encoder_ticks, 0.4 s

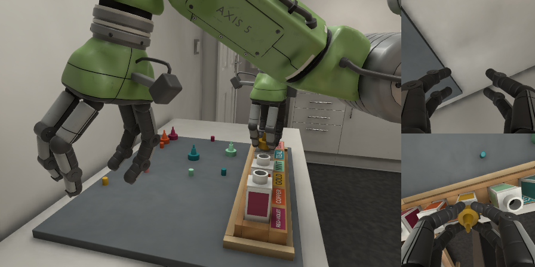R joints -35 -21 88 50 112 158 -108, 409 35 147, 1 1 -100, -25 -97 -1, 8, tips 19 -12 146, 18 12 146, -18 13 146, -18 -12 146. L joints 20 12 67 43 128 138 -9, 595 383 208, 23 8 -97, 42 89 18, 55, tips 18 36 147, 18 -36 147, -18 -36 147, -18 35 147. Torso joints 736. Base. Camera 403 651 355, 23 -92 -31, -97 -25 2
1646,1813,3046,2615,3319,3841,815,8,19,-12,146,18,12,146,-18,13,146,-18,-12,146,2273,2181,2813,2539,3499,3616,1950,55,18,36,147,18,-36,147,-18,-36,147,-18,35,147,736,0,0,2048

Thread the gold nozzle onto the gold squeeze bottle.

1646,1828,3000,2655,3284,3877,1406,0,18,-4,143,19,0,141,-16,2,142,-17,0,141,2273,2178,2806,2544,3505,3608,1956,56,18,35,147,18,-36,147,-18,-36,147,-18,36,147,741,0,0,2048
